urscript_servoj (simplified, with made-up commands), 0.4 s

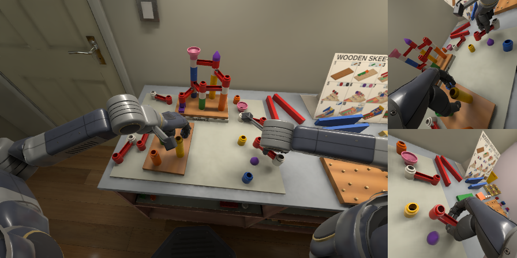R joints 62 88 -107 124 46 -96 120, 398 -298 888, 0 0 -100, 58 -82 0, 15, tips 16 34 123, 24 64 125, 7 63 124, -11 43 56, -22 42 51. L joints 41 73 -81 118 60 -71 30, 421 34 953, 3 -1 -100, -70 71 -2, 42, tips 14 -19 124, 23 -76 125, 5 -76 125, -10 -42 58, -22 -41 53. Torso joints 545. Base. Camera 109 -5 1400, 62 -3 -78, -5 -100 0
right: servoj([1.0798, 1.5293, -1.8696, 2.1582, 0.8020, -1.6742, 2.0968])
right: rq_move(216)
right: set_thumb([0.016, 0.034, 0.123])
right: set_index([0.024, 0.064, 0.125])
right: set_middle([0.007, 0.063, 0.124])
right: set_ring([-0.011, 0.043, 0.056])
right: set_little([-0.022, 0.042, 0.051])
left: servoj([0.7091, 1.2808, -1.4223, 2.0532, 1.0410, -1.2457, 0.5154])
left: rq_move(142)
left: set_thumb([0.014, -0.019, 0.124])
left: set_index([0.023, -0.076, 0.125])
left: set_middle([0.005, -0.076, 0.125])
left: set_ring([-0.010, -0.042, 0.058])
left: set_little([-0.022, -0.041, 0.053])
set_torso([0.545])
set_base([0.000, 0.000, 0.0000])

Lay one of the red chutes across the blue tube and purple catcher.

right: servoj([0.7579, 1.6571, -1.7511, 2.0551, 1.0407, -1.7594, 2.1933])
right: rq_move(255)
right: set_thumb([0.019, 0.059, 0.112])
right: set_index([0.022, 0.052, 0.120])
right: set_middle([0.006, 0.050, 0.119])
right: set_little([-0.021, 0.041, 0.051])
left: servoj([0.8280, 1.3678, -1.2789, 1.9839, 1.2797, -1.2827, 0.3134])
left: rq_move(137)
left: set_thumb([0.014, -0.017, 0.124])
left: set_middle([0.006, -0.076, 0.125])
left: set_ring([-0.010, -0.040, 0.064])
left: set_little([-0.021, -0.040, 0.058])
set_torso([0.546])
